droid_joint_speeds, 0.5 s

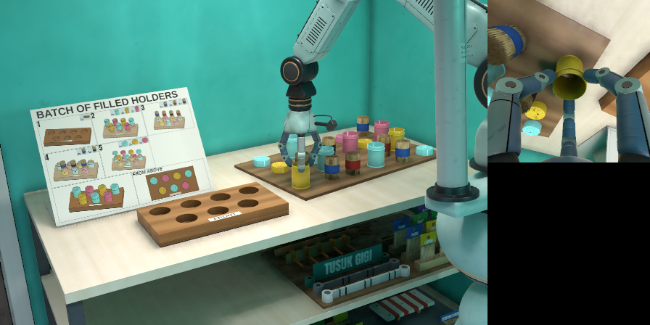R joints -21 40 99 -4 35 -67, 477 185 75, 1 0 -100, -2 100 0, 44, tips 0 -28 147, 26 16 147, -26 16 147. Torso joints 302. Base. Camera -816 958 602, 86 -40 -33, -44 -90 -5

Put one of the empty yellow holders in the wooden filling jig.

[0.00, -0.07, 0.01, 0.01, 0.06, 0.00, 0.81, 0.000, 0.019, -0.007, -0.025, -0.015, -0.009, 0.025, -0.013, -0.008, 0.000, 0.000, 0.000, 0.000]
